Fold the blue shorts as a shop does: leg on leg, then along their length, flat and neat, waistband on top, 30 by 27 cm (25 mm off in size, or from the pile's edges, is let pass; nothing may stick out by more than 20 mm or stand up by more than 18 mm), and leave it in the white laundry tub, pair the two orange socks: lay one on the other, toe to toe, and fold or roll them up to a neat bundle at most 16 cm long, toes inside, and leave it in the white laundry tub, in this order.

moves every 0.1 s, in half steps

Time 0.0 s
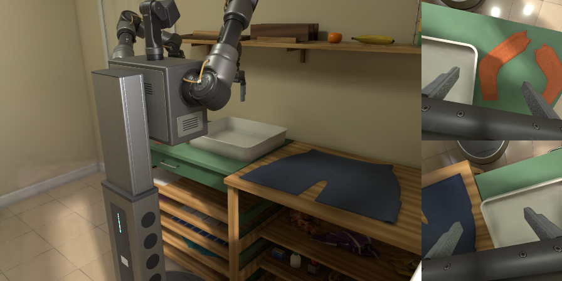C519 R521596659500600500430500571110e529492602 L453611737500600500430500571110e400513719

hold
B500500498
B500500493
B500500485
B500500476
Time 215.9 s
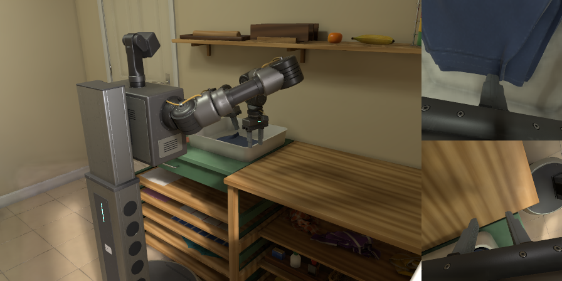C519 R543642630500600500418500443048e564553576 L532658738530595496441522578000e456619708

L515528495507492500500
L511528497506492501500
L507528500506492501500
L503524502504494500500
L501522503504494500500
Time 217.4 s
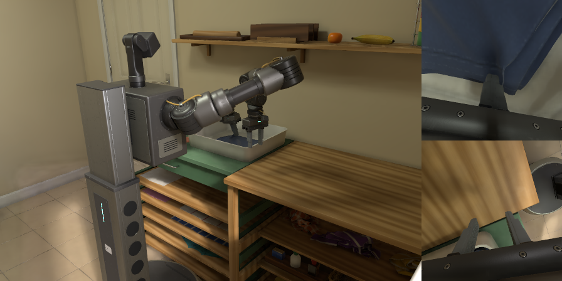C519 R543642630500600500418500443048e564553576 L531668742529596505434516574000e452627709

L489504510
L492504509
L493504507
L494506506
L494506506
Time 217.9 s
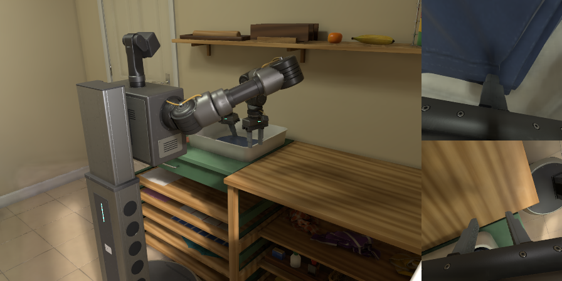C519 R543642630500600500418500443048e564553576 L529669744529596505434516574000e451628709

L495506504
L496504502
hold
hold
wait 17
L500502500
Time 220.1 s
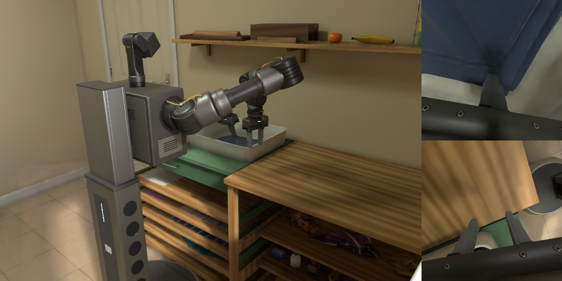C519 R543642630500600500418500443048e564553576 L528670745529596505434516574000e450628710

L500504500
hold
L500504500
L500506500
L500506500
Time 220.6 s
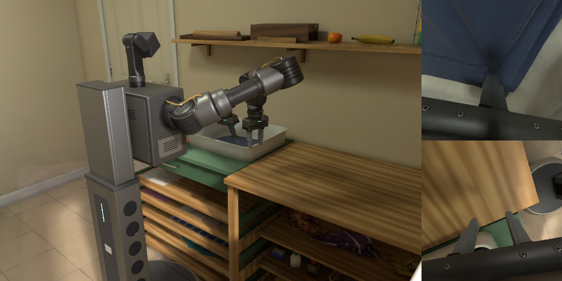C519 R543642630500600500418500443048e564553576 L528671745529596505435516574000e450629710

L500506500
L500506500
hold
L500506500
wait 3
L500506500
hold
hold
L500500500
L500498500
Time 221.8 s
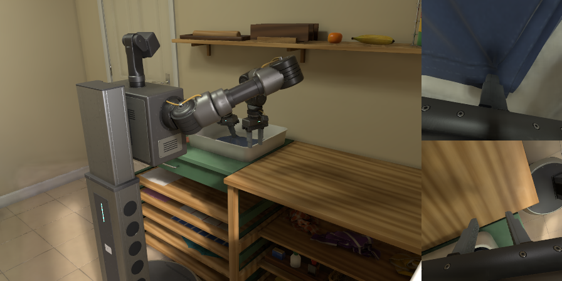C519 R543642630500600500418500443048e564553576 L528671745529596505435516574000e450629710

L500496500
L500494500
L500490500
L500488500
L500486500
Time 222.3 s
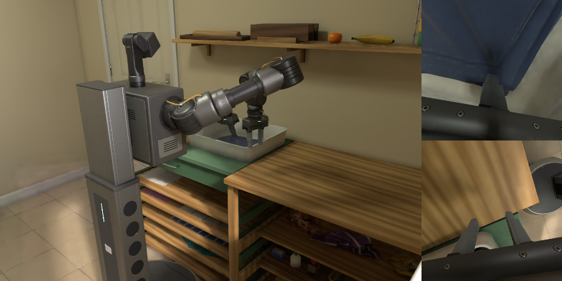C519 R543642630500600500418500443048e564553576 L528670745529596505434516574000e450628710

L499486502
L499484502
L499484502
L500484500
L498484499
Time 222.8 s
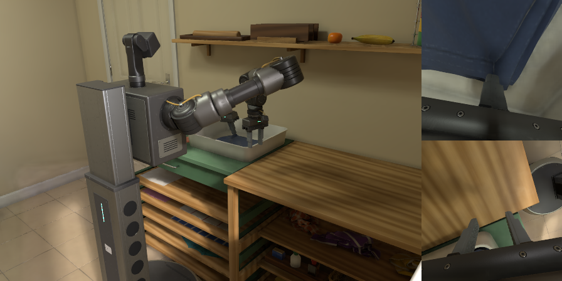C519 R543642630500600500418500443048e564553576 L528666745529596505434516574000e451627710

L497482498
L494482499
L493480500
L493480500
L493478500
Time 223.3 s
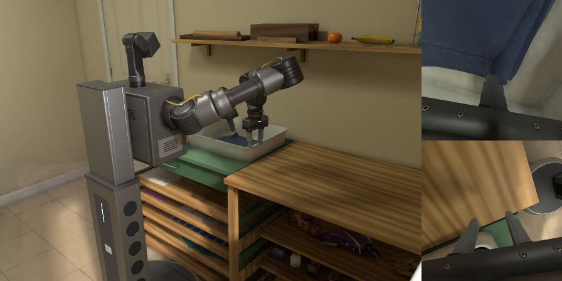C519 R543642630500600500418500443048e564553576 L527661745529596505434516574000e453626708

L494480499
hold
hold
L499498502
hold
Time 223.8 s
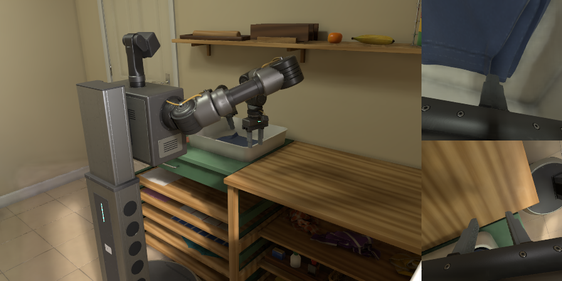C519 R543642630500600500418500443048e564553576 L526659745529596505434516574000e454625707

hold
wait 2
R500492500e500494500 L500494500e500494500
R500480500e500482500 L500482500e500484500
R500466500e500466500 L500466500e500468500
R498454499e500456500 L498454499501500498500e500458500
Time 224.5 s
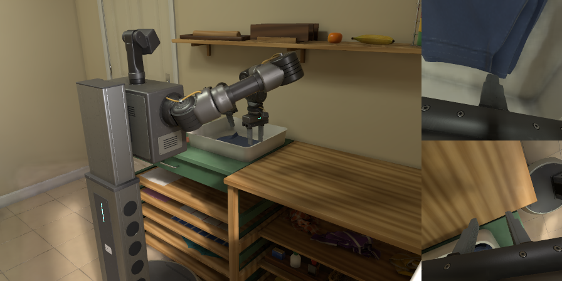C519 R544638630500600500418500443048e564550576 L526654745529596505435516574000e454622707

R498444499e499448497 L498442499e503450499
R500444500e499448497 L498444499e504450498
R500450500e498452499 L500450500e503452499
R500458500e500458500 L500460500e500458500
R500460500e500458500 L500458500e500458500
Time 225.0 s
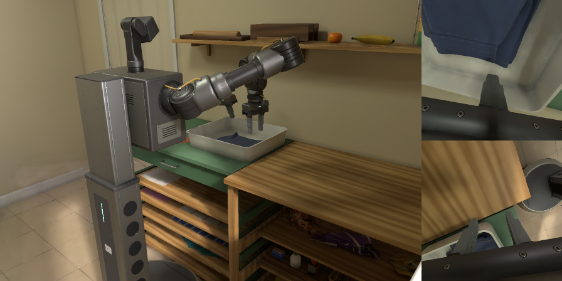C519 R543625630500600500418500443048e563538576 L526642745530595505435516574000e454610707

R500458500e500458500 L500456500e500456500
R500458500e502458501 L500458500e500456500
R498454499e500456500 L498456499e500456500
R498456499e500456500 L498458499e500456500
R500456500e500456500 L500454500e500456500
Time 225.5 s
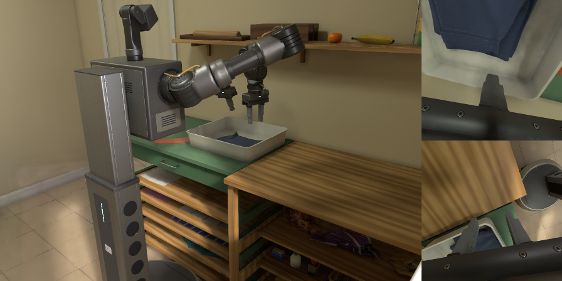C519 R543614630500600500418500443048e563527576 L526631745530595505435516574000e454599707

R500456500e500456500 L500456500e500456500
R500458500e502458501 L500458500e500458500
R500462500e502458501 L500462500e497458501
R500470500e502464504 L499470502e494464501
R500482500e502478504 L497482501e496476502
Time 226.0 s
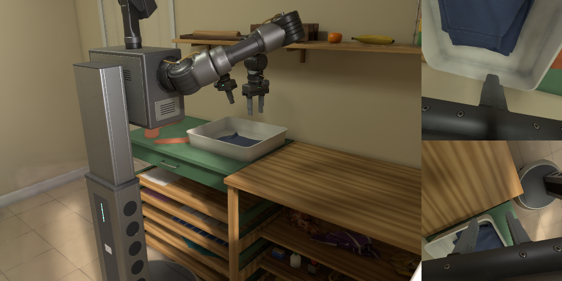C519 R543605630500600500418500443048e564517576 L526622745529595505435516574000e454589707

Le497494501
L500500500
hold
hold
hold
hold
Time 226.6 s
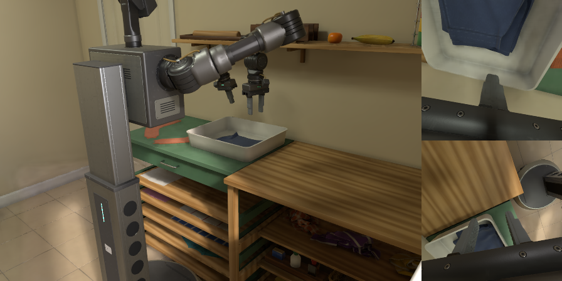C519 R544605630500600500418500443048e564516576 L526621745529595505435516574000e454588707

L500498500e503512488
Le502524478
Le501530472
Le499528476
Le498528477
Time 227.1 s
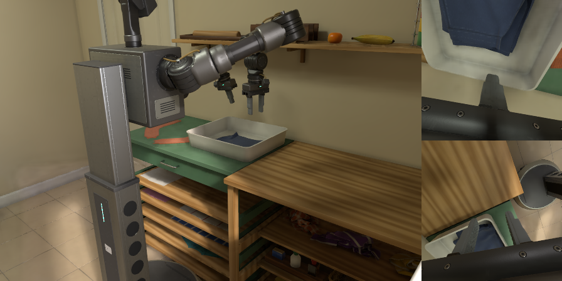C519 R544605630500600500418500443048e564516576 L526621745529595505435517574000e454593703

Le496524483
Le497520486
Le496516491
Le496516491
hold
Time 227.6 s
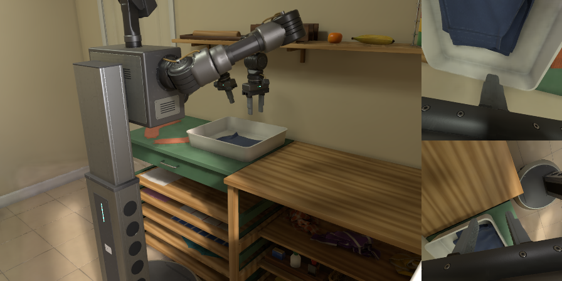C519 R544605630500600500418500443048e564516576 L526621745530595505435516574000e453598700

L497500501500498500536
L491504499500496500500
L480506497500492500500e483530489
L471510494503488499500e478542486
L463512491504486498500e474546486
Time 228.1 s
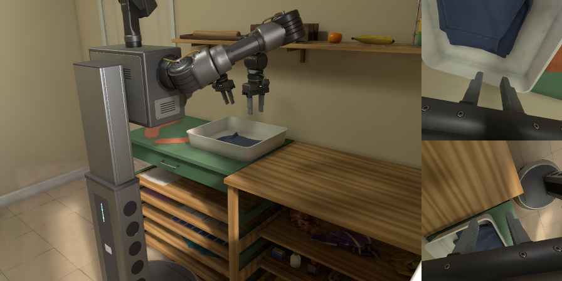C519 R544605630500600500418500443048e564516576 L522623744530595507430516570036e451603698

L459514493502484497500e471546486
L455514496501484498500
L451518495501482498500
L448520496501482498500
L447520495502480497500
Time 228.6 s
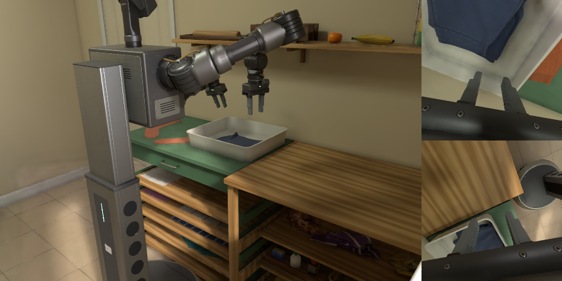C519 R544605630500600500418500443048e564516576 L510627743530594513421517559036e442614695

L444520498504480498500
L442522499504478498500
L442522499501478498500
L441524501501478498500
L441522503502480497500
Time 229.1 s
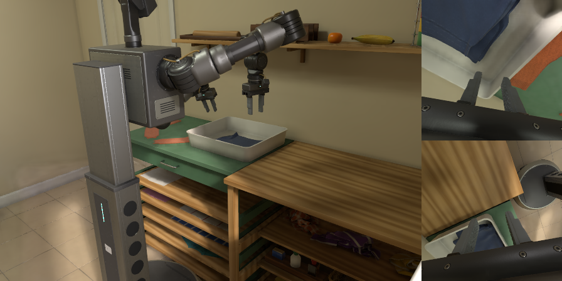C519 R544605630500600500418500443048e564516576 L497632743529593520413518545036e430625693

L443522504502480497500
L444522507502480497500
L446522507501482498500
L448520508503482499500
L451520507503484499500
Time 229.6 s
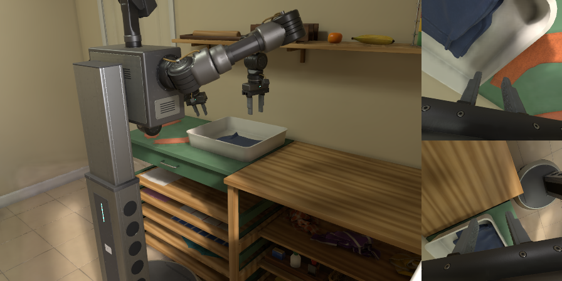C519 R544605630500600500418500443048e564516576 L484637744528592527407519531036e418632692

L455518507501484498500
L460516508501486498500
L465514507501488498500
L478510505
hold
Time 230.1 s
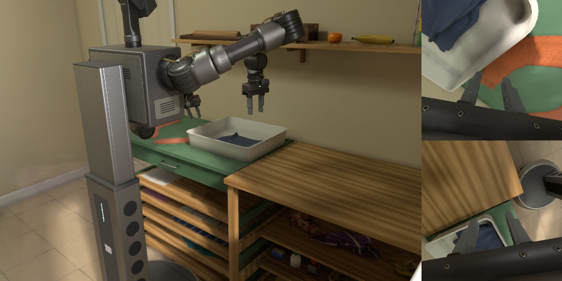C519 R543605630500600500418500443048e564516576 L475641746526591531404520521036e409636692

L499500502
R500500500
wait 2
R498494499
R500488500e500488500 Le494492494
R500480500e500480500 Le491486492
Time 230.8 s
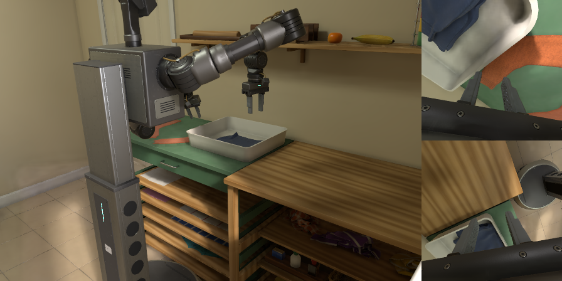C519 R543604630500600500418500443048e564515576 L474641746526591531404520521036e409635691

R500474500e501472503 Le489480488
R498470499e500470500 L498504499e487478487
R500464500e500464500 Le485472486
R500460500e500460500 Le484468488
R500458500e500456500 Le482466487
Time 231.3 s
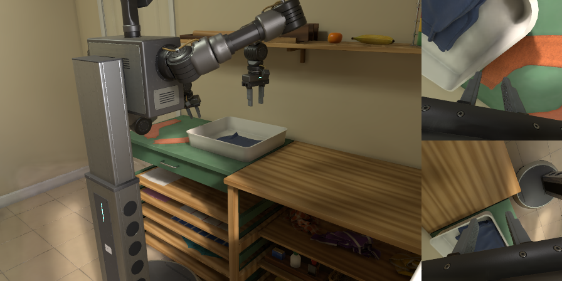C519 R544595630500600500418500443048e564507576 L474641746526592531404520521036e406629689

R500456500e500456500 Le485464486
R500454500e500454500 Le485462486
R499454502e500454500 Le485462486
R500456500e500456500 Le486462489
R500458500e500458500 L500498500e487464490
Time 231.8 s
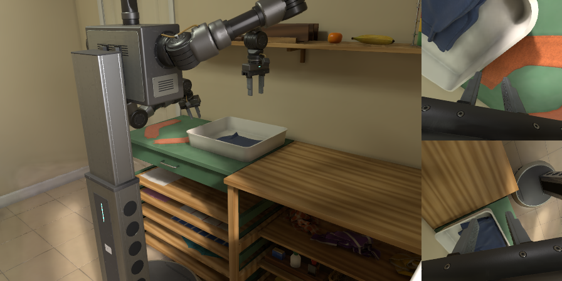C519 R544584630500600500418500443048e564496576 L474641746526592531404520521036e403620686

R500462500e500462500 Le489466491
R498468499e500468500 Le491472492
R498472499e500474500 Le493476493
R500478500e500480500 L500498500e493482496
R500486500e500486500 Le497488498
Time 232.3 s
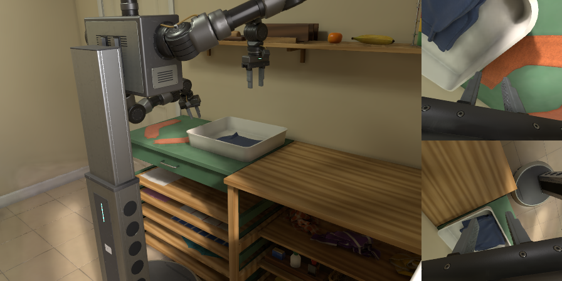C519 R543577630500600500418500443048e564488576 L474641746526591531404520521036e401613684

R500494500
hold
hold
L480498497497496501503
L460500496496492502500
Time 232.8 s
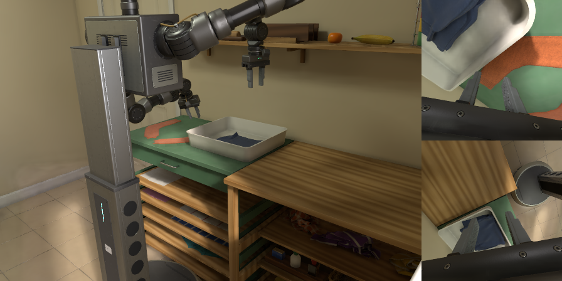C519 R544576630500600500418500443048e564487576 L472641746525592530404520520039e401612683

L446502497493488503500
L441504496493488503500
L437504496492486502500
L433508494491484504500
L430510494490484505500
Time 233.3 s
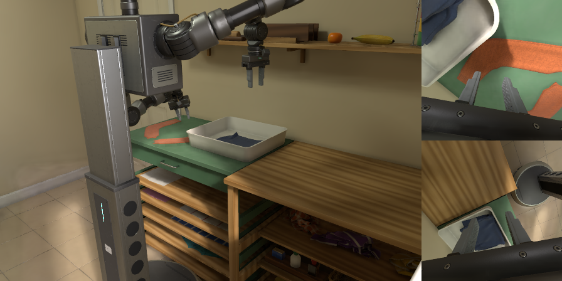C519 R543576630500600500418500443048e564487576 L457642745520594527402518507039e395615678

L430514494490484505500
L430516494488482504500
L432520495488482504500e472504487
L435522495490482505500e473502490
L439526495490482505500e476502490
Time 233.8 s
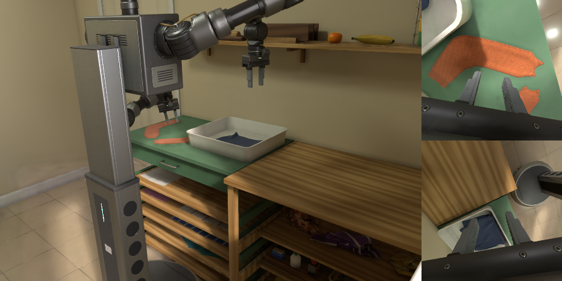C519 R543576630500600500418500443048e564487576 L440647744513597520402515491039e389616674

L444530496488480504500
L446532497488480504500
L453534496487480506500
L457538497489482507500
L462540497490482505500
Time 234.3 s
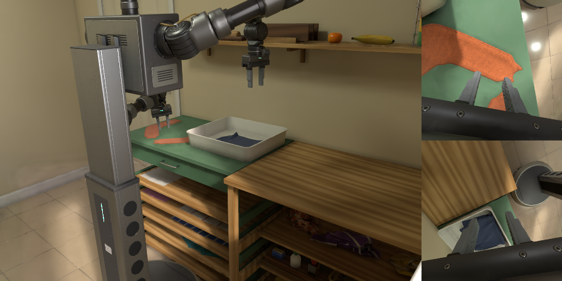C519 R543576630500600500418500443048e564487576 L428655743506599511404509473039e386616672

L466542498490482505500
L473540497491484504500
L478540498491484504500
L482538498491486504500
L486536500491486504500
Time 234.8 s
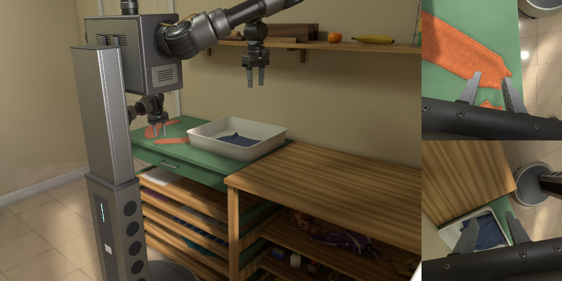C519 R543576630500600500418500443048e564487576 L423665743502600504408503461039e386616672

L488534500493488503500
L491530499494490501500
L495518497
hold
hold
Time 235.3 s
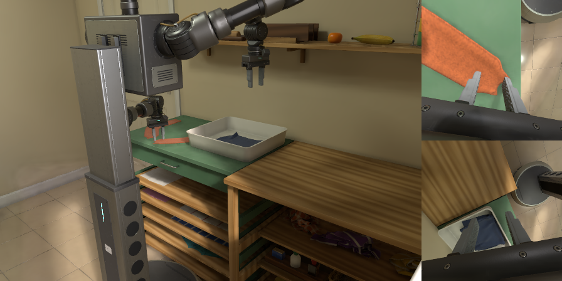C519 R543576630500600500418500443048e564487576 L421670742501600500411501455039e387616673

hold
hold
L501504503
L502510504499500502500
L505512503
L505510503
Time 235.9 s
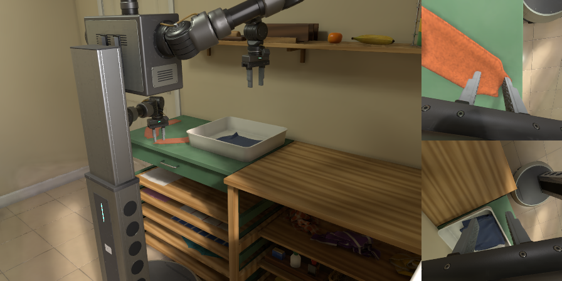C519 R543576630500600500418500443048e564487576 L421672743500600500411500455039e387616673

L502506504
hold
L500500500
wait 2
L500502500
L500504500
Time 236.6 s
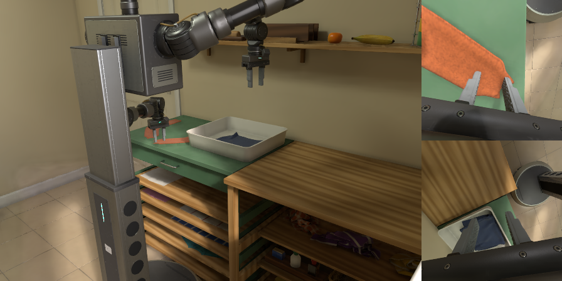C519 R543576630500600500418500443048e564487576 L422673743500600500411500455039e388616674

L500506500
L500506500
L500506500
L500506500
L500508500
